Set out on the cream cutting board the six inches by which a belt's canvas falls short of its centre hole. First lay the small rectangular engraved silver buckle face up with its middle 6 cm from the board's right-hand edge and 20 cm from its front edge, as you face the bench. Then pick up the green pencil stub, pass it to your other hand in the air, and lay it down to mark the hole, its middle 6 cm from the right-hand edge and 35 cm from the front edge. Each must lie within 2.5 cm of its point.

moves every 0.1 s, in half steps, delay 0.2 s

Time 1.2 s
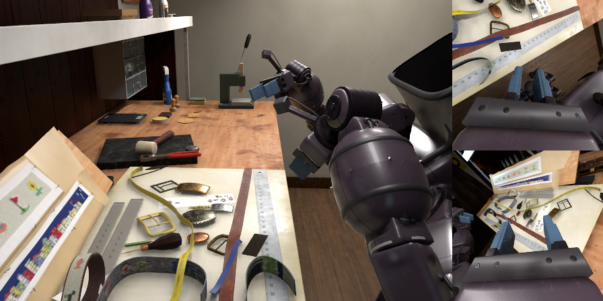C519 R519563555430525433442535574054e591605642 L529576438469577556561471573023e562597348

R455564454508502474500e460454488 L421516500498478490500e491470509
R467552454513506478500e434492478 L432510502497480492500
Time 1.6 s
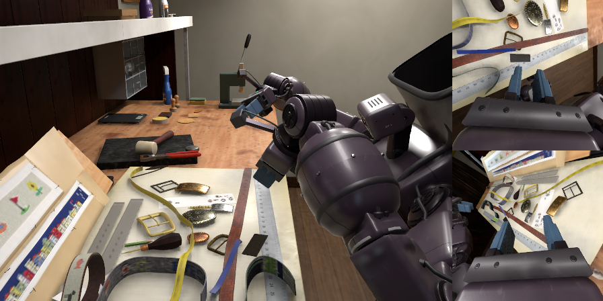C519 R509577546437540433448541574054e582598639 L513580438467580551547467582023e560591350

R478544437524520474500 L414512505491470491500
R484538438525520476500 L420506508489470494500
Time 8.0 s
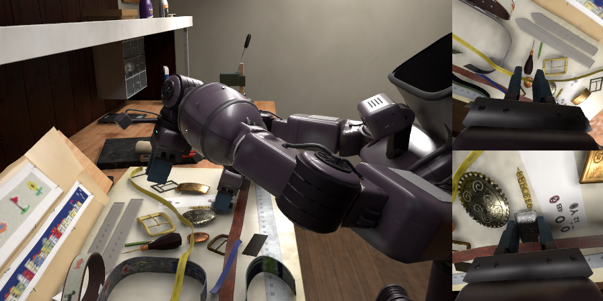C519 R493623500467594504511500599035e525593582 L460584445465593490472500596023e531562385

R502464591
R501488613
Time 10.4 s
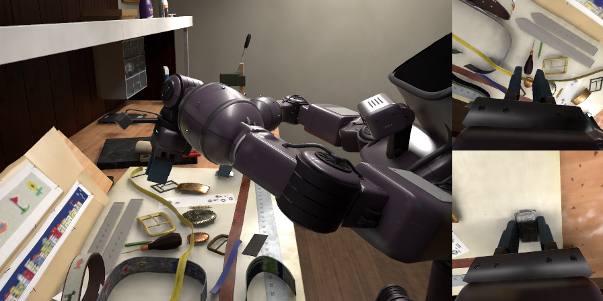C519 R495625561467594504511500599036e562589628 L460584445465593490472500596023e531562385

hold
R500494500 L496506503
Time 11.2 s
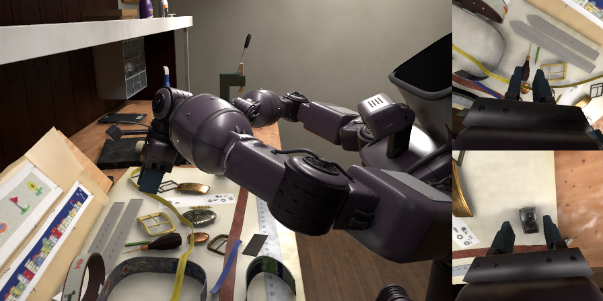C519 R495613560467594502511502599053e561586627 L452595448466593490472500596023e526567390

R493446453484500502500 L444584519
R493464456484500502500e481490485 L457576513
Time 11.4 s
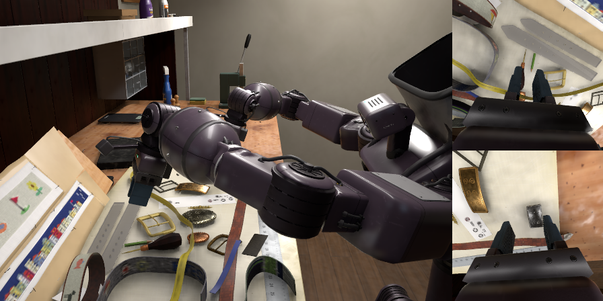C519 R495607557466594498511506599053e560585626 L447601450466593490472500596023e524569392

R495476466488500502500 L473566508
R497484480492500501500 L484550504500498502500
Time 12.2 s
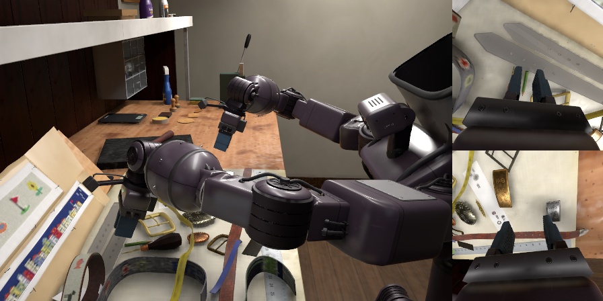C519 R493599549465593488511516598053e555583622 L439620453465593490472500596023e519578398

hold
hold
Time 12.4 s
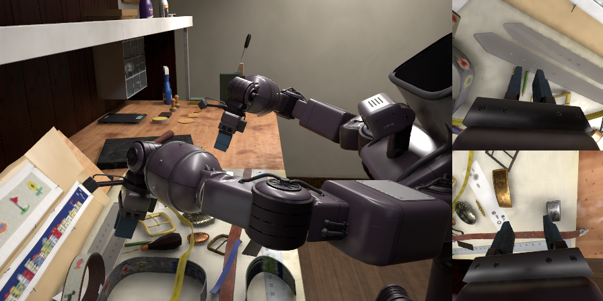C519 R493599549465593488511516598053e555583622 L439620452465593490472500596023e519578398

L500502500
L500506502
L500510502
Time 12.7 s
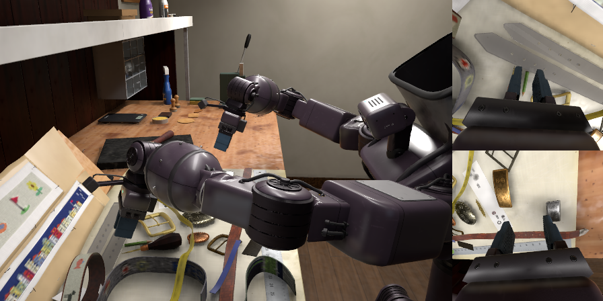C519 R493599549465593488511516598053e555583622 L439620452465593490472500596023e519578398

L498512502
L498514500502502498500
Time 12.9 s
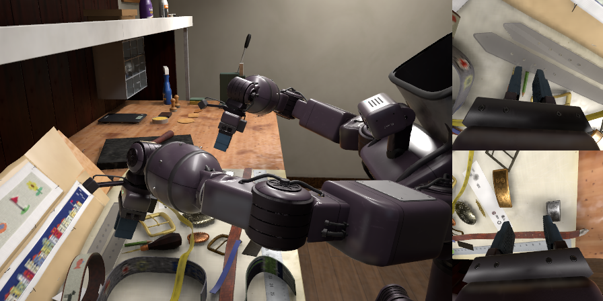C519 R493599549465593488511516598053e555583622 L439621453465593490472500596023e519578398

L498512502
L500512502
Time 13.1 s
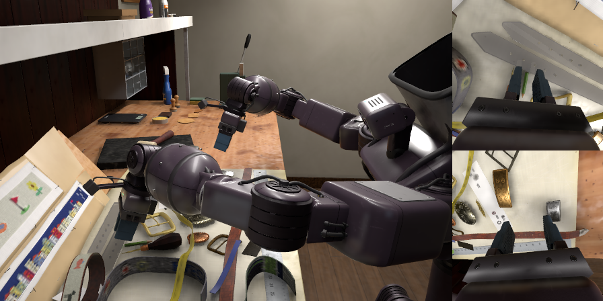C519 R493599549465593488511516598053e555583622 L439622453465593490472500596023e519579398

L500512502
L500512500
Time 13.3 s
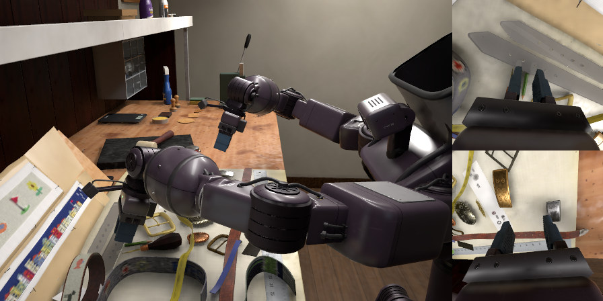C519 R493600549465593488511516598053e555583622 L439623453466594491472500596023e518580398

L500512500
L500512500
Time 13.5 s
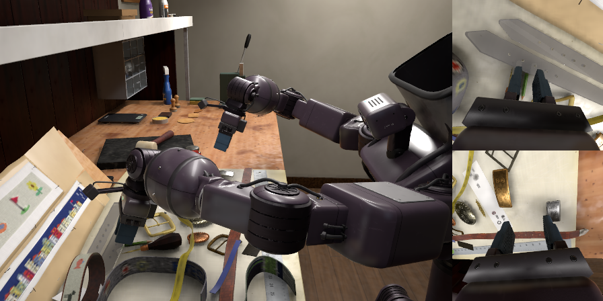C519 R493599549465593488511516598053e555583622 L439625453466594491472500596023e518581398

L500514500
L500512500
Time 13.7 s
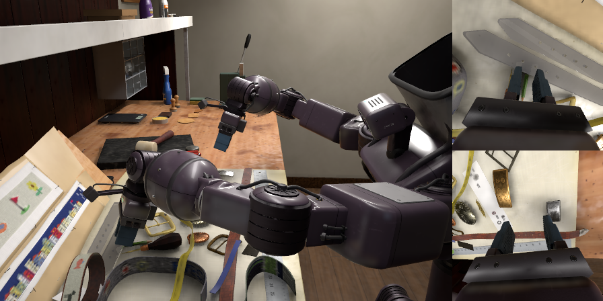C519 R493599549465593488511516598053e555583622 L439626453466594491472500596023e518581398

L500512500
L500512500
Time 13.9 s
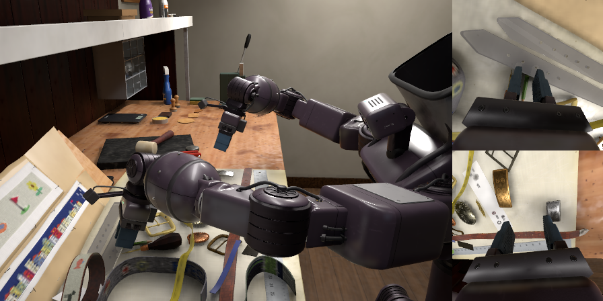C519 R493599549465593488511516598053e555583622 L439628453466594491472500596023e518582398

L500500500
hold
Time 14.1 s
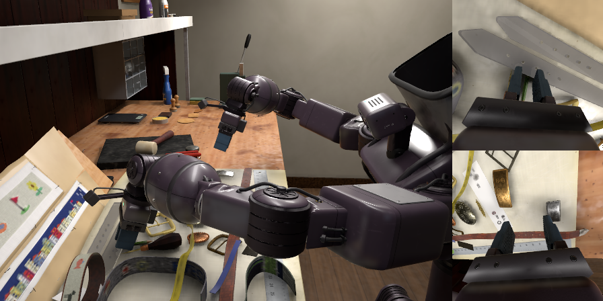C519 R494599549465593488511516598053e555583622 L439628453465593491472499596023e518582398

hold
hold
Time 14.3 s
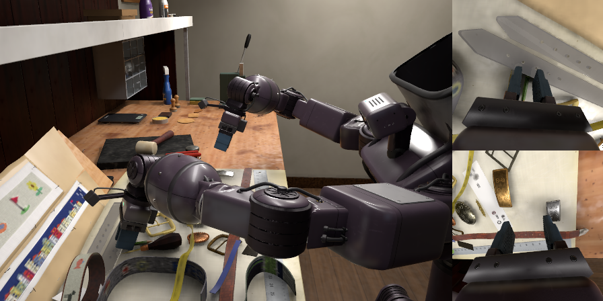C519 R493600549465593488511516598053e555583622 L439628453466594491472499596022e518582398

hold
hold
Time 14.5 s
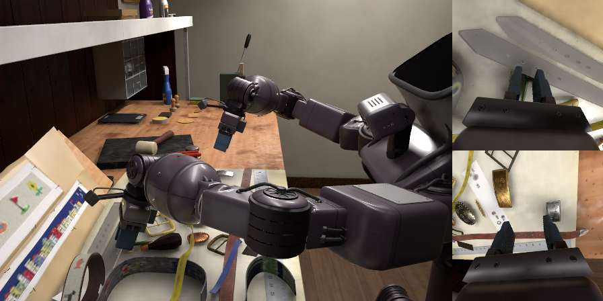C519 R493600549465593488511516598053e555583622 L439628453466594491473499596023e518582398

R500500500500500500473 L500500500500500500477
hold
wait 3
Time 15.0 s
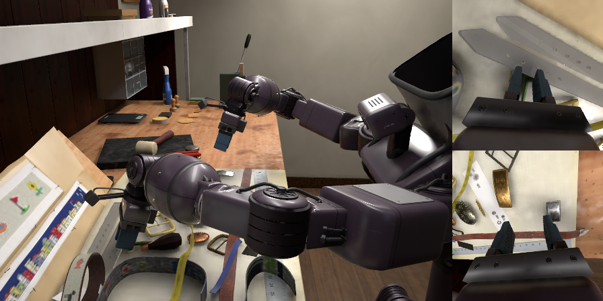C519 R493599549465593488511516598053e555583622 L439628453466594491473499596023e518582398

hold
hold
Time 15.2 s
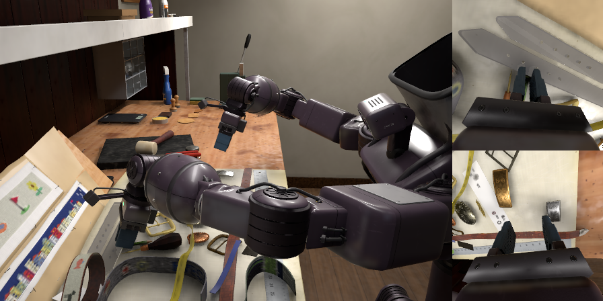C519 R493599549465593488511516598035e555583622 L439628453466594491473500596007e518582398

hold
R500500498498500500500 L500494500
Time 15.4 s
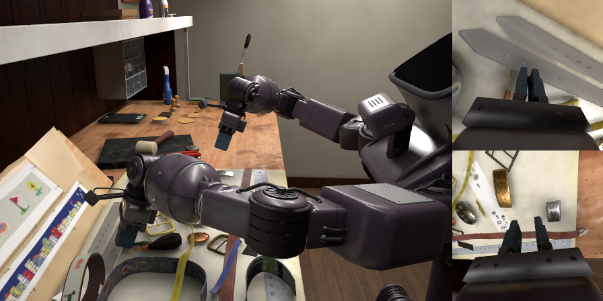C519 R493599549465593488511516598026e555583622 L439628453466594491473500596007e518582398

R499498492494500501500 L500480500
R498496486488500502500 L500458502
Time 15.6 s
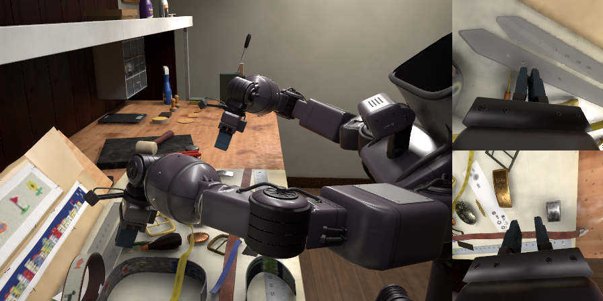C519 R493599549465593488511516598026e555583622 L439628453466594491473500596007e518582398

R497492478480500503500 L503432506502502502500
R495490470474502504500 L511416517508502501500
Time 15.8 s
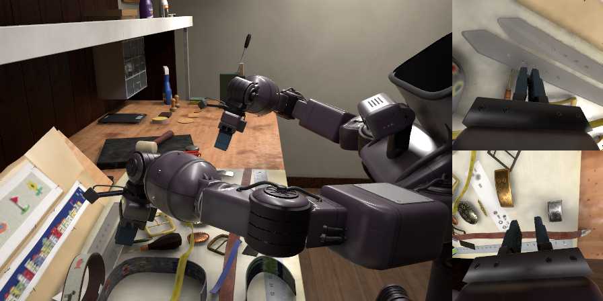C519 R493599547464592485511520597026e555583623 L439624453466594491473499596007e518580398

R494488462468502505500 L526416537518506501500
R496488458464500505500 L539432559529510502500
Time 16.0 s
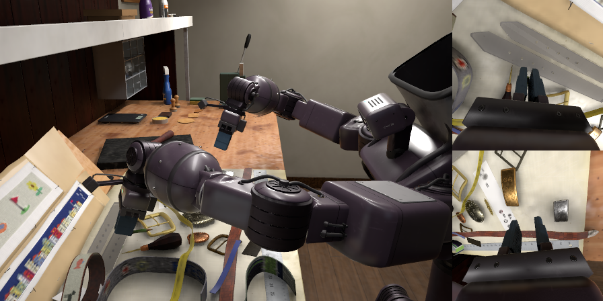C519 R493598545464591479511526596026e555584623 L439618454465593492473498596007e519579398

R496488458464500505500 L547456572535512505500
R494486458464500505500 L550472577539512504500
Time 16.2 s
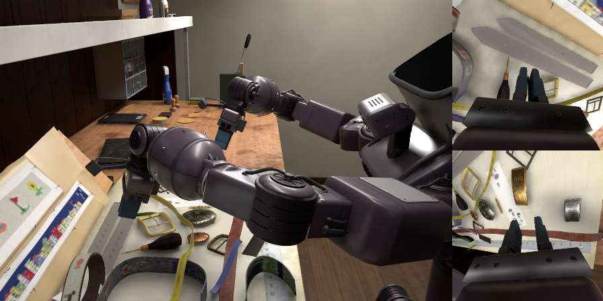C519 R492597540461586467511540591026e556586623 L443608460464593503476488596007e520575397

R494484458464500505500 L550478575541512504500e509508476
R494486458462502506500 L550476575541512504500e507508481
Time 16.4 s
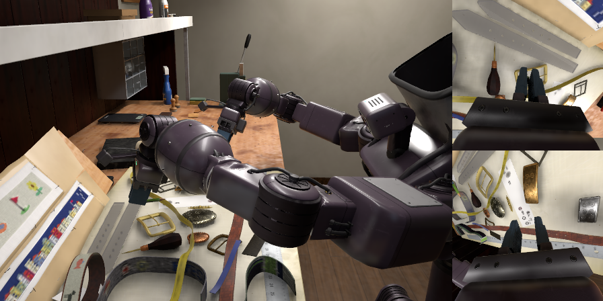C519 R492595536460581457510551585026e556588623 L448605468463591516481475595007e521576395

R494484458463502508500 L552478577539512504500e506514483
R494486460464500505500 L552478577539512504500e502518488
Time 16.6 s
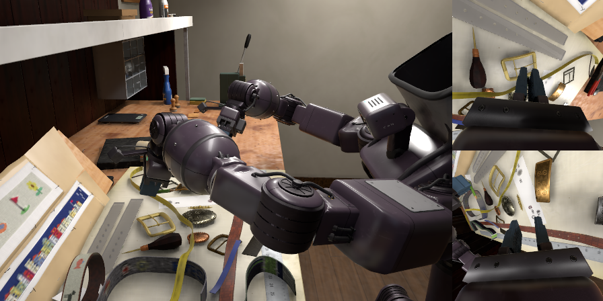C519 R491594532458574447509562578026e556590624 L453602475463588531485462591007e522576393

R494484460464500505500 L550478575541512502500e501518492
R494484462466500505500 L550476575541514502500
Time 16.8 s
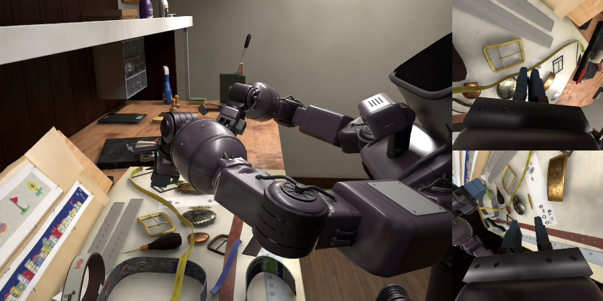C519 R490592528456565438508571570026e555592624 L458600483463582543489450586007e522578391

R497484466469502507500 L550474577539514504500
R498490472472502504500 L550476573537512504500
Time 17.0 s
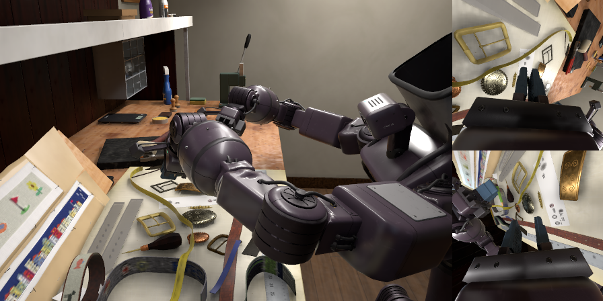C519 R490590524455557431506579561026e555595623 L463598491464575556493438578007e522580391

R495492479478500503500 L545480568535510503500
R495492483482500503500 L541480558533510503500
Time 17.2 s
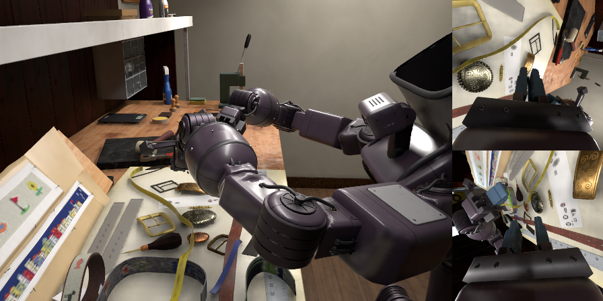C519 R490589521454549426505585553026e555597623 L468595499466566567498428570007e521582391

R498492484486500502500 L536480549529508504500
R500496490490500502500e498502498 L528486540523506503500
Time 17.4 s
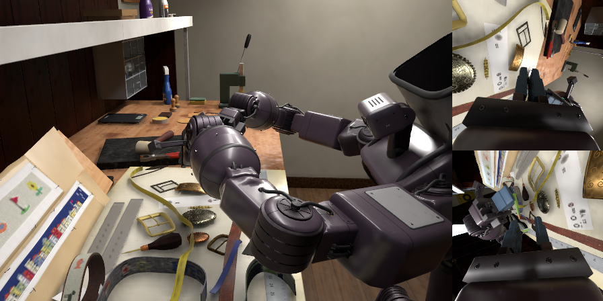C519 R489589520454545424504587549026e554598623 L472594503467560573499423563007e521583392

L519490530516506502500
R500500498 L513496518510504500500e497502505
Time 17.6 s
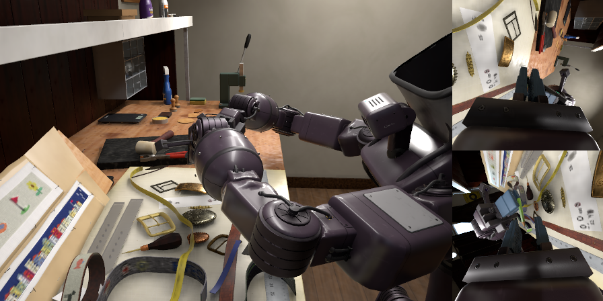C519 R489588518453541421504590544026e554599623 L476591509469551580503416554007e520586393

L507494509
hold
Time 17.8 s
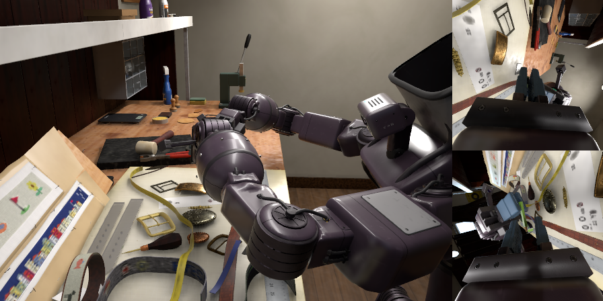C519 R489588518453540421504590543026e554599623 L477591511470547583504414551007e520587393

hold
hold
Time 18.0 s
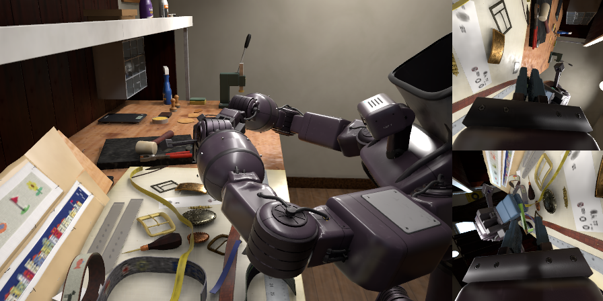C519 R489588518453540421504590543026e554599623 L478590512470547583504414550007e520587393

hold
R501498494
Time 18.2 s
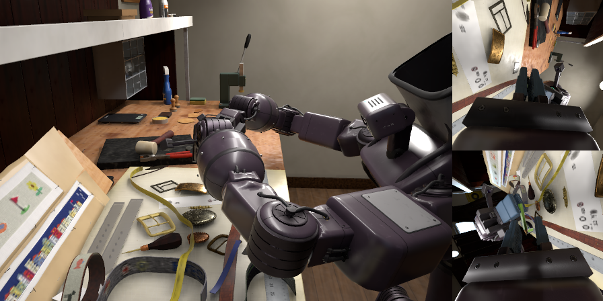C519 R489588518453540421504590543026e554599623 L477590512470547583504414550007e520586393

R502496486
R503498477
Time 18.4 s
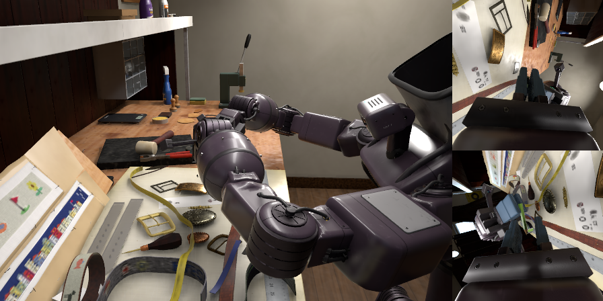C519 R489588517453540421504590543026e553599623 L478590512470547583504414550007e520587393

R503502477
R501504482
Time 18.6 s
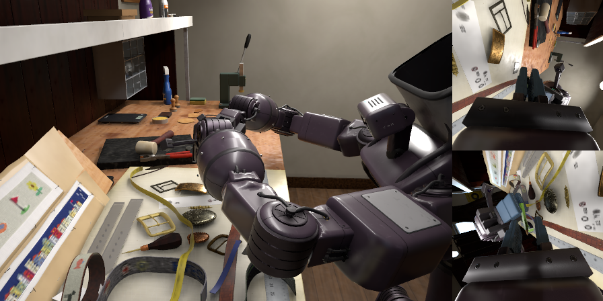C519 R489588515453540421504590544026e552599621 L477590512470547583504414550007e520586393

R500504486
hold
